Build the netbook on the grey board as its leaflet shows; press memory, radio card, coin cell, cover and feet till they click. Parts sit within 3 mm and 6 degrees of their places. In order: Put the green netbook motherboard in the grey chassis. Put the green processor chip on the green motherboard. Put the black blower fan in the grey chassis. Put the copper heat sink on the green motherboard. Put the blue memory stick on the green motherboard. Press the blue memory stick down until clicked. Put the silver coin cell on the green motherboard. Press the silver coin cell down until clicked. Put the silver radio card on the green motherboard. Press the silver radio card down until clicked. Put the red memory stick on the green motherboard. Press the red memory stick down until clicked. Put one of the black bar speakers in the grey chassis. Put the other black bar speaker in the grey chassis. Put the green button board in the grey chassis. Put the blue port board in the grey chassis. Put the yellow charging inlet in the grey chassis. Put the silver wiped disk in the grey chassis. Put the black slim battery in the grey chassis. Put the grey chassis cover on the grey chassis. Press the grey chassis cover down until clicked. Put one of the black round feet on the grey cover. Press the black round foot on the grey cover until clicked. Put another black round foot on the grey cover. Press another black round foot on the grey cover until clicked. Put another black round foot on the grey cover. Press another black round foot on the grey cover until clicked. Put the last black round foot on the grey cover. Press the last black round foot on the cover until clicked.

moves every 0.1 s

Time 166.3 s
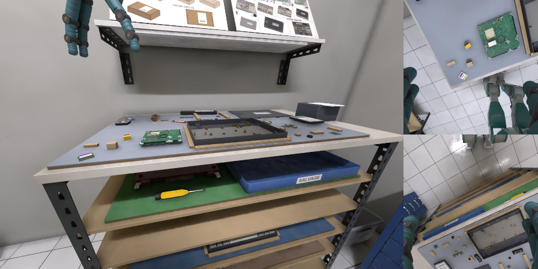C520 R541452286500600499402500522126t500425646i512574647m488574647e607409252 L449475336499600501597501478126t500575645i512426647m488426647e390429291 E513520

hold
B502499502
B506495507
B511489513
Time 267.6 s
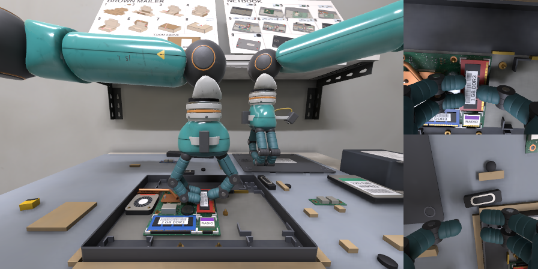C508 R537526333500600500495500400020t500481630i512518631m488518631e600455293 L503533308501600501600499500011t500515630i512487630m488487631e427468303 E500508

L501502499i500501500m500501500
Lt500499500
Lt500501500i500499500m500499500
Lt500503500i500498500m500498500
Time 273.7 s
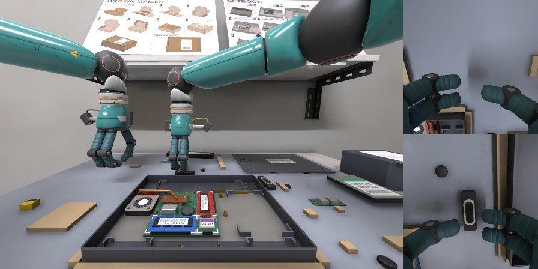C508 R486533342500600499495499400025t500478630i512520631m488520631e550463304 L448525334500600500508500600022t500520630i512481631m488482631e391460286 E500508

R498513501
R500509500
hold
hold
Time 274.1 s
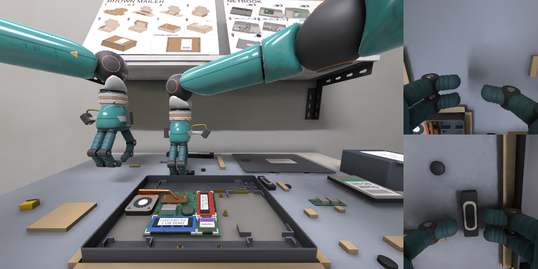C508 R486536342500600499495499400026t500477630i512520630m488521631e549465304 L449525334500600500508500600022t500520630i512481631m488481631e391460286 E500508

Rt500506500i500497501m500496500
Rt500507500i500496501m500495500
Ri500496500m500495500
Rt500504500i500495500m500495500
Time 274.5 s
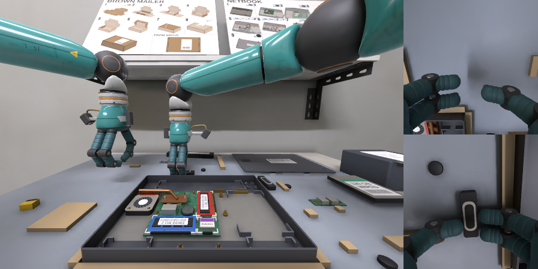C508 R486536342500600499496499400016t500484630i512517631m488517631e549466304 L449526334500600500508500600022t500520630i512481631m488481631e391460286 E500508

Ri500495500m500495500
Rt500502500i500495500m500495500
Rt500499499i500499499m500499499
Rt500501497i500499498m500499498
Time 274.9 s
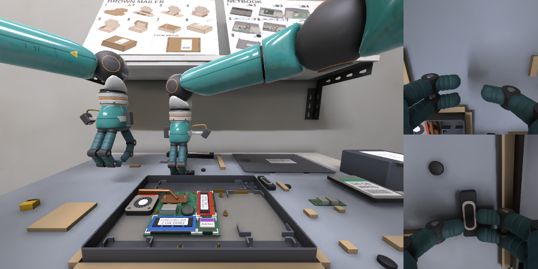C508 R486536342500600500496500400012t500484630i512513631m488514631e549465304 L449525334500600500508500600022t500520630i512481631m488481631e391460286 E500508

R500500501
R500497501t500503498i500498499m500497499
R500493500t500503500
R500488500
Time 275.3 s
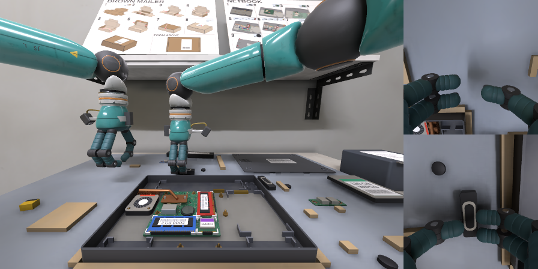C508 R486534342500600500495500400012t500484629i512514630m488514630e550465304 L449525334500600500508500600022t500520630i512481631m488481631e391460286 E500508

R500483500
R499483500
R499487499t500503498
R500494499
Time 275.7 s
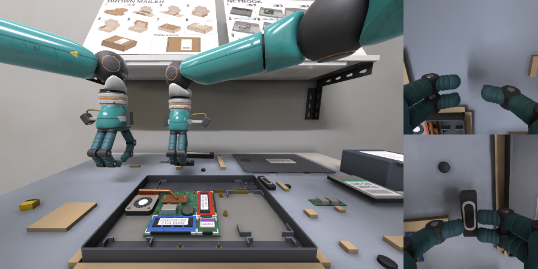C508 R486528342500600500495500400012t500484630i512513630m488513630e550462304 L449525334500600500508500600022t500520630i512481631m488481631e391460286 E500508

R501498500
hold
hold
R498500493
R496500483e505494500
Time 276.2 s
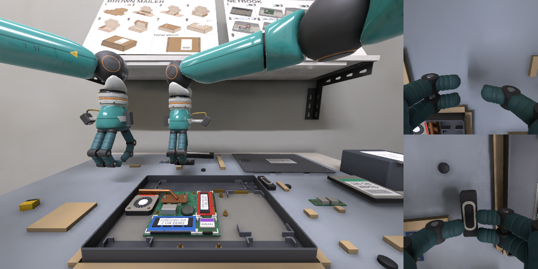C508 R485528341500600499495499400012t500484630i512513630m488513630e550461304 L449526334500600500508500600022t500520630i512481631m488481631e391460286 E500508

R493500467e510491500
R490499453500499500500
R488500443500498500500
R487499439500498500500
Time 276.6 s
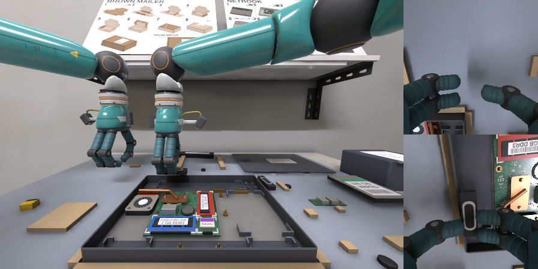C508 R482528323500600500497500400012t500484630i512513630m488513630e554458304 L449526334500600500508500600022t500520630i512481631m488481631e391460286 E500508

R486500437500498500500e494493499
R486500436e487491498
R487502440499498500500
R489504448
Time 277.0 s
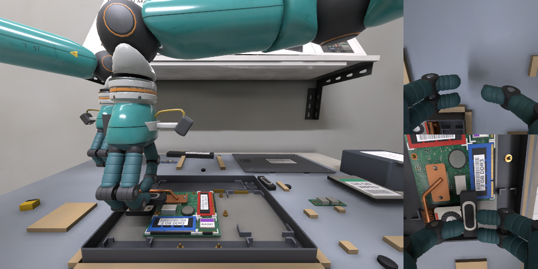C508 R476528296500600500499500400012t500484630i512513630m488513630e550456304 L449525334500600500508500600022t500520630i512481631m488481631e391460286 E500508

R492508465499499500500
R496510482
R499508494
hold
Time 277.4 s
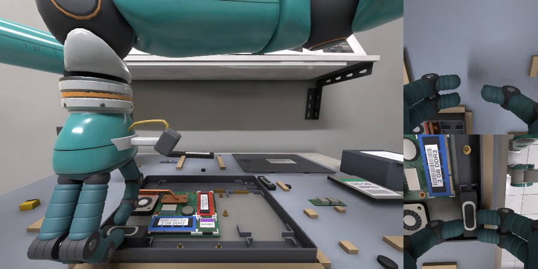C508 R474531286500600500500500400012t500484630i512513630m488513630e546458303 L449526334500600500508500600022t500520630i512481631m488481631e391460286 E500508

hold
hold
R501501500
R502502499
hold
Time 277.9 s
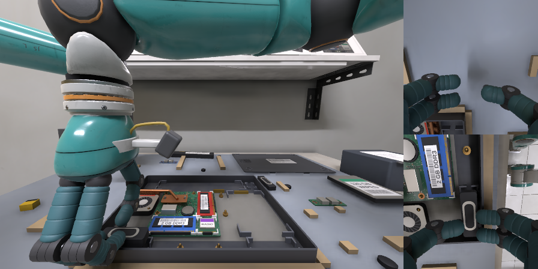C508 R474532286500600499500499400012t500484630i512513630m488513630e546458303 L449526334500600500508500600022t500520630i512481631m488481631e391460286 E500508

R500501500
hold
hold
Rt500502499i500498500
Rt500501500i500499500m500499500
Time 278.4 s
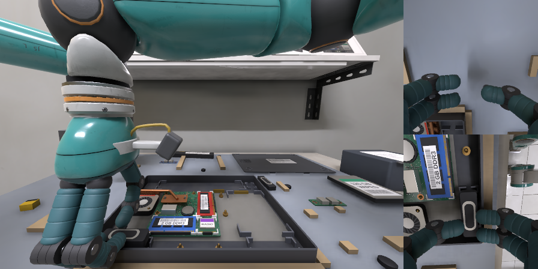C508 R474532286500600499500499400012t500484630i512513631m488513630e546458303 L449526334500600500508500600022t500520630i512481631m488481631e391460286 E500508

Rt500499500i500501500m500501500
Rt500498500i500503500m500503500
Rt500496500i500504500m500504500
Ri500504500m500504500
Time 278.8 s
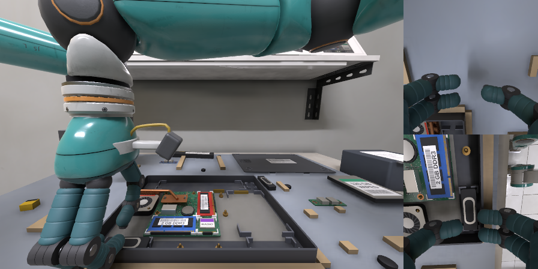C508 R474532286500600499500499400017t500482630i512516631m488516630e546458303 L449526334500600500508500600022t500520630i512481631m488481631e391460286 E500508

hold
hold
hold
R500496500
R500493500
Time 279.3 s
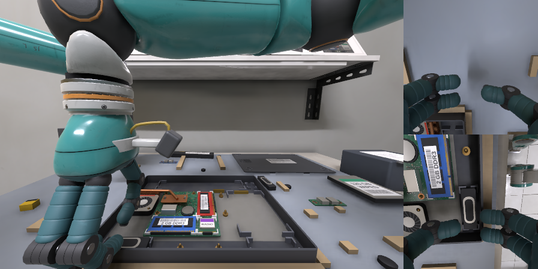C508 R474531286500600499500499400021t500480630i512518631m488518630e546458303 L449526334500600500508500600022t500520630i512481631m488481631e391460286 E500508

R501491500
R501492500
R500495500
hold
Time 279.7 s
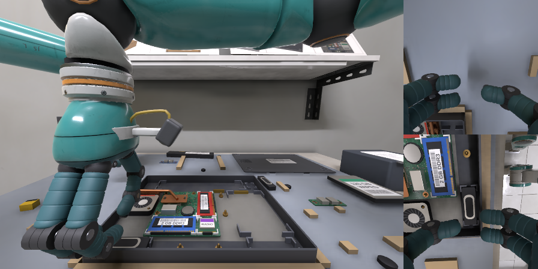C508 R474529286500600499500499400021t500480630i512518631m488518630e547456303 L449526334500600500508500600022t500520630i512481631m488481631e391460286 E500508

hold
R502495502500504500500t500497500i500504500m500504500 L504501506
R506491504500511500500t500488500i500512500m500512500 L509502514
R513493509500524500500t500484505i500520509m500520509e515491501 L517503526
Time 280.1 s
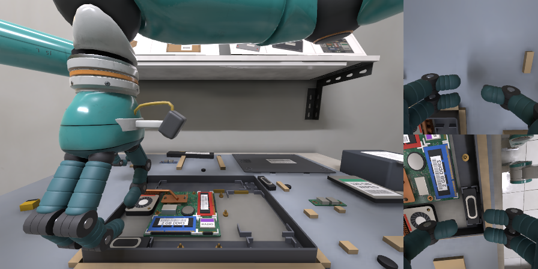C508 R476526287500600499489499401034t500474630i512525631m488525631e548455303 L451526338500600500508500600022t500520630i512481631m488481631e393461288 E500508

R520497513500536500500t500482513i500521516m500521516e520491501 L524504537501499500500
R525499517500545500500t500485514 L530506547
R527500518500549500500i500508507m500508507 L532506551
R528501518500549500500i500502502m500502502 L530505548
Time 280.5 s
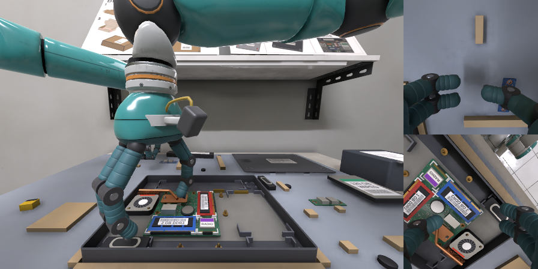C508 R487526294500600500430500429070t500456645i512544646m488544646e559452304 L464529357500600500507500600022t500520630i512481631m488481631e412464299 E500508

R527500518500549500500e527494498 L527504542
R527500518500549500500e527494497 L520503531
R527499518500550500500t500499500e527494496 L512502520
R527501518500551500500e525498496 L505501510
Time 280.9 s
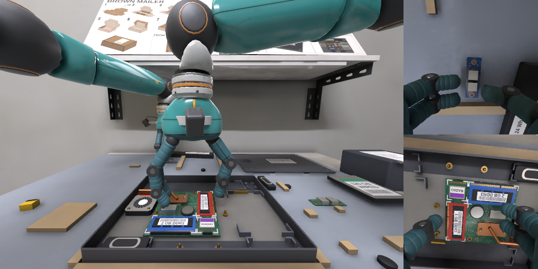C508 R498526302500600500400500495072t500455645i512544646m488544646e571450303 L471530369500600500507500600022t500520630i512481631m488481631e432467304 E500508

R527500519500551500500e524497495
R527500518500550500500e525497494
R527499519500551500500e524496493
R527500518500550500500e524495492
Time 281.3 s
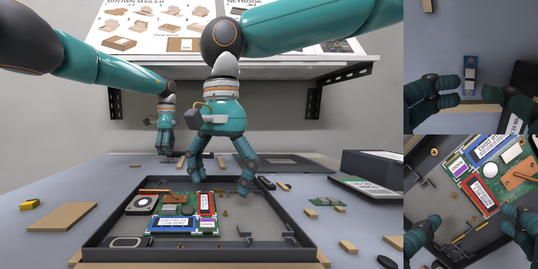C508 R510526310500600500423500564072t500455645i512544646m488544646e581449300 L471530369500600500507500600022t500520630i512481631m488481631e433467304 E500508

R528501518500551500500e522496492
R528500518500550500500e520497492
R528500519500551500500e519498492
R527499519500551500500e517497492
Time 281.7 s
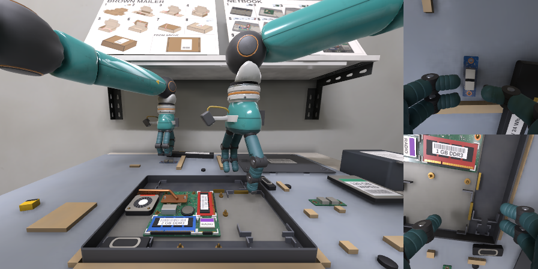C508 R522526318500600500488500599072t500455645i512544646m488544646e591447296 L471530369500600500507500600022t500520630i512481631m488481631e433467304 E500508

R527500518500550500500e516498492
R527500518500551500500e515497492
R527500518500550500500
R526501518500548500500
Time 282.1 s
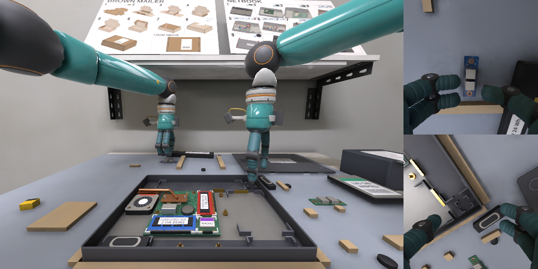C508 R534526326500600499558501581072t500455645i512544646m488544646e597446293 L471530369500600500507500600022t500520630i512481631m488481631e433467304 E500508

R523501516500543500500
R517505511500531500500
R510507506500518500500
R504506503500508500500
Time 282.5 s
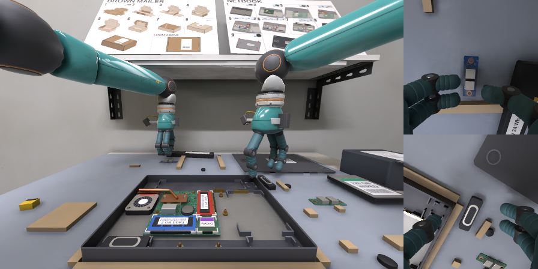C508 R540528330499600499585501552072t500455645i512544646m488544646e601448291 L471530369500600500507500600022t500520630i512481631m488481631e433467304 E500508

hold
hold
hold
R496499494496500499500
R491499487490500498500e487497507
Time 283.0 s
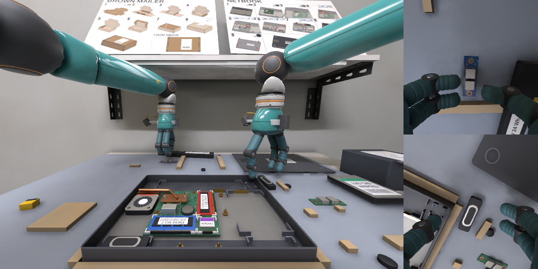C508 R540528329500600497586501551072t500455645i512544646m488544646e600448292 L471530369500600500507500600022t500520630i512481631m488481631e433467304 E500508

R486499480484500497500
R483499475480500496500
R482500473478500496500
R483501474479500497500
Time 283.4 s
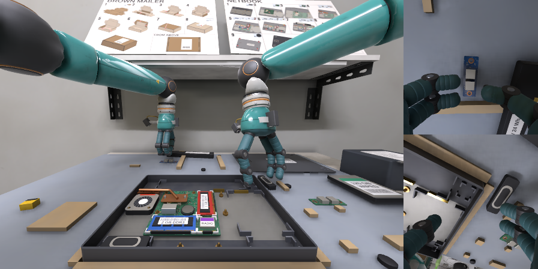C508 R533528319505595470586511549072t500455645i512544646m488544646e591450297 L471530369500600500507500600022t500520630i512481631m488481631e433467304 E500508

R488504482485500498500
R495507491493500499500
R499505497498500499500
R500502500
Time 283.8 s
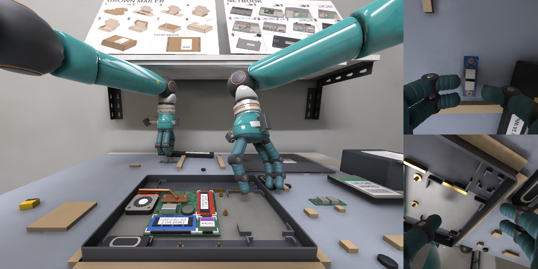C508 R530529313507590457587515548072t500455645i512543646m488544646e586453299 L471530369500600500507500600022t500520630i512481631m488481631e433467304 E500508

R501501503
R502501506
R503500508i500501500
R503500509
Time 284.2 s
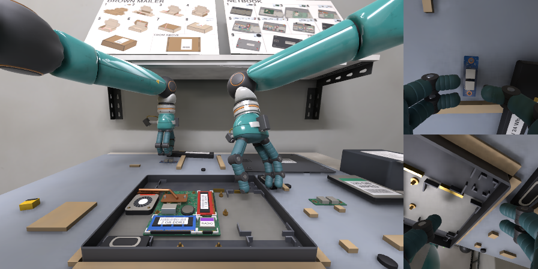C508 R531529315508590457587515548072t500455645i512543647m488544646e586454300 L471530369500600500507500600022t500520630i512481631m488481631e433467304 E500508

R502500508
R502500507
R501500504
R501500502500501500500t500504496i500496494m500496494
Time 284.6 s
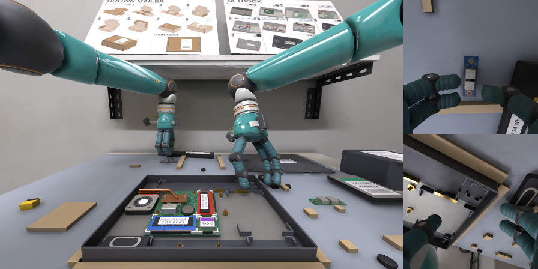C508 R531529318508590457587515548072t500455645i512544646m488544646e585454300 L471530369500600500507500600022t500520630i512481631m488481631e433467304 E500508

R501497502502502500500t500508491i500488484m500488484
R504494504505504499500t500511486i500488485m500488485
R510496513513511498500t500511487i500490490m500490490
R515501523520518497500t500508492i500490497m500490497
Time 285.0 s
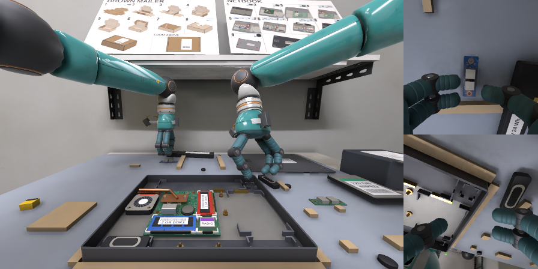C508 R533528321506594465590510541047t500466633i512530631m488530631e588452298 L471530369500600500507500600022t500520630i512481631m488481631e433467304 E500508

R518503528523522498500i500494499m500494499e523485487
R518503528522521500500t500503500i500495500m500495500e522488487
R514502521518517501500t500505500i500496500m500496500e518492489
R509503513512511501500t500507500i500497500e513496492
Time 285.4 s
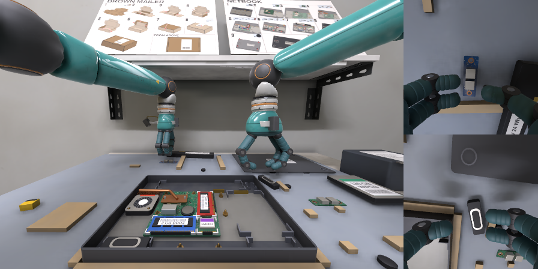C508 R540530333501600494599500515034t500472630i512523631m488524631e597447293 L471530369500600500507500600022t500520630i512481631m488481631e433467304 E500508

R504501507506505501500t500506499i500498499m500499499e505499497
Rt500502500i500499500m500499500e502500499
R500500501t500501499i500497499m500497499
Rt500505497i500493498m500493498
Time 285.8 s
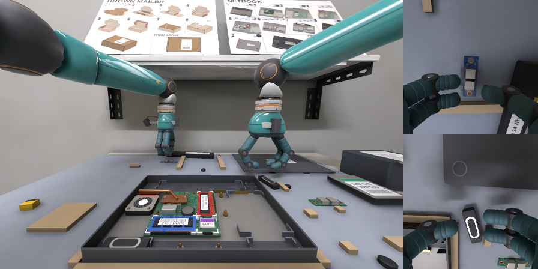C508 R541530335500600500599500510027t500477629i512521630m488521630e599447292 L471530369500600500507500600022t500520630i512481631m488481631e433467304 E500508

Rt500500501i500501500m500500501
Rt500499501m500502501
hold
Ri500502501e504511500
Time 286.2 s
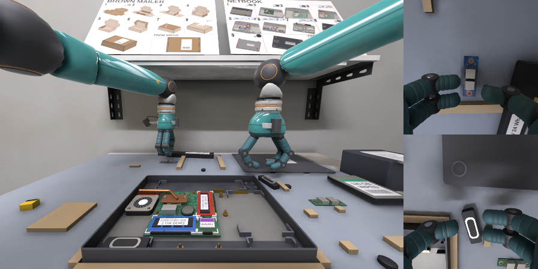C508 R541530335500600500599500510026t500478629i512521630m488521630e599447292 L471530369500600500507500600022t500520630i512481631m488481631e433467304 E500508

Re507519500
R501500500500501499500e506518500
R501500500e505518500
Re503512500
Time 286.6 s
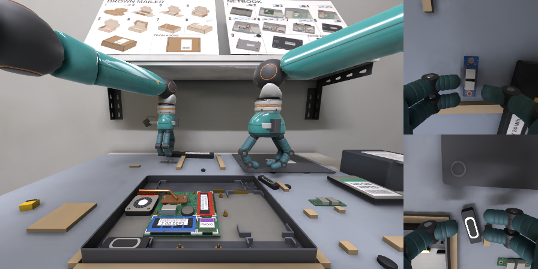C508 R541530335500600500600500510027t500477629i512522631m488521631e601455292 L471530369500600500507500600022t500520630i512481631m488481631e433467304 E500508

hold
hold
R500496499501499501500t500496500i500503500m500504500
R499492496503499502500t500488502i500512502m500513502
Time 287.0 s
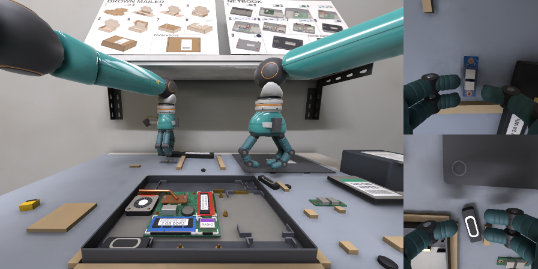C508 R541529334500600501599500510030t500476629i512523631m488523631e602456292 L471530369500600500507500600022t500520630i512481631m488481631e433467304 E500508

R495493485510496506500t500486508i500520513m500520513
R490498474517492511500t500484513m500517513
R488501468521491513500
R488501469521491513500
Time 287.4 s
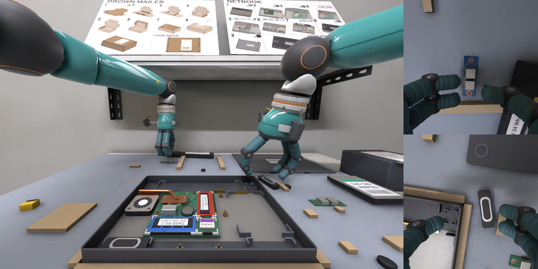C508 R537528324483596524597511522067t500458642i512542643m488542644e613455284 L471530369500600500507500600022t500520630i512481631m488481631e433467304 E500508

R491502477515493509500
R494503486509496506500i500500501m500500501
R497503494t500498502i500502503m500502503
hold
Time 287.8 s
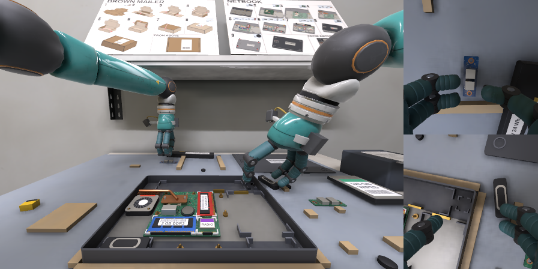C508 R534529319474590534594516529071t500456644i512544645m488544646e619457278 L471530369500600500507500600022t500520630i512481631m488481631e433467304 E500508

Rt500498502i500501502
hold
R500504500
R500507500
R500506500
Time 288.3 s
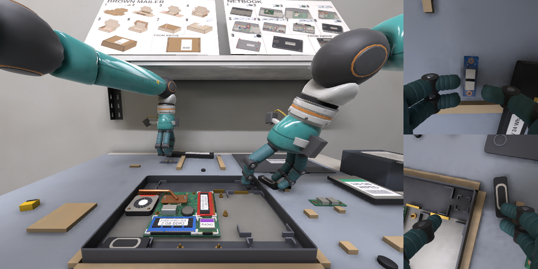C508 R534530319475591534594516529072t500455645i512544647m488544647e619458278 L471530369500600500507500600022t500520630i512481631m488481631e433467304 E500508

R500502501
R499501504
R498501508
R497500510
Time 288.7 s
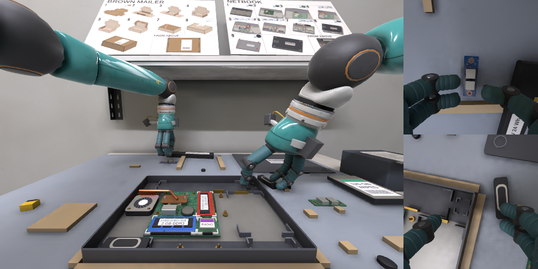C508 R534531320475591534595515529072t500455645i512544646m488544647e618458279 L471530369500600500507500600022t500520630i512481631m488481631e433467304 E500508

R496500511
R496500511
R497500510
R498501506
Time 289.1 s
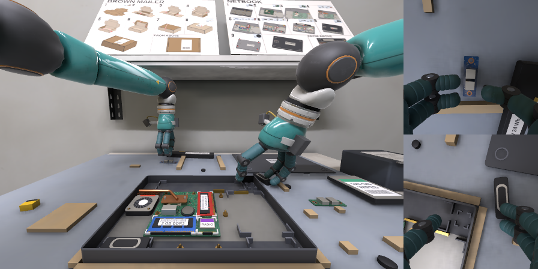C508 R533531325475591534595516529072t500455645i512544646m488544647e616459281 L471530369500600500507500600022t500520630i512481631m488481631e433467304 E500508

R500500503t500504496i500496495m500496495
R502497503497500498500t500509491i500488484m500488485
R505494507493499495500t500511486m500488485
R510497518485498488500t500510488i500490490m500490489
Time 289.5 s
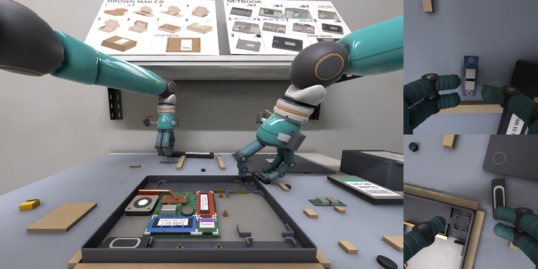C508 R533530327478593530595514529052t500463637i512533634m488533635e615457282 L471530369500600500507500600022t500520630i512481631m488481631e433467304 E500508

R515501528478498483500t500507492i500490496m500490495e464492528
R512502526478498485500t500504497i500491499m500491499e461494528
R508501518484498489500t500503499i500494500m500495500e470500520
R505500509492499493500t500505500i500497500m500496500
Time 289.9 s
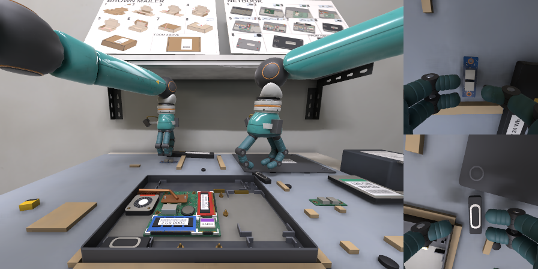C508 R539530336498600502596502529035t500471629i512523631m488523631e601455292 L471530369500600500507500600022t500520630i512481631m488481631e433467304 E500508

Rt500507500m500498500 L501499500
Rt500506499i500498499m500498499
Rt500501500i500499500m500499500
R500501500t500501499i500497499m500497499
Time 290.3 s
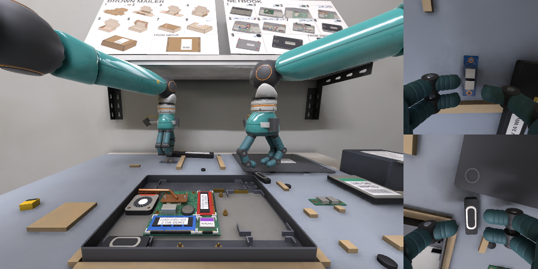C508 R540530337500600500596500530027t500477629i512521630m488521630e599455294 L471530369500600500507500600022t500520630i512481631m488481631e433467304 E500508

R500506501500501500500t500500501i500500501m500500501
R500512502500503500500m500501500
R500515502i500501500
R500514501
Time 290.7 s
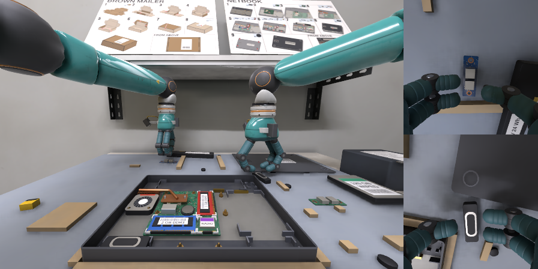C508 R540534337500600500596500527027t500477630i512521631m488521630e599458294 L471530369500600500507500600022t500520630i512481631m488481631e433467304 E500508

R500508500
hold
hold
Rt500506499i500495500m500495500
hold
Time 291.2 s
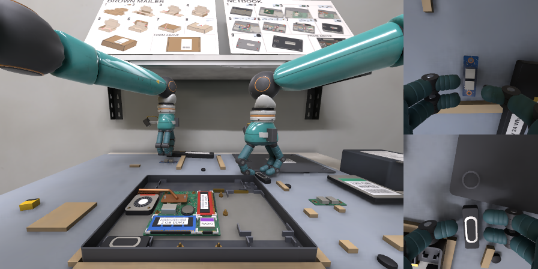C508 R540536337500600500596500527026t500478630i512521630m488521630e598459294 L471530369500600500507500600022t500520630i512481631m488481631e433467304 E500508

hold
Rt500503500i500495500m500495500
Ri500495500m500495500
Rt500502500i500495500m500495500
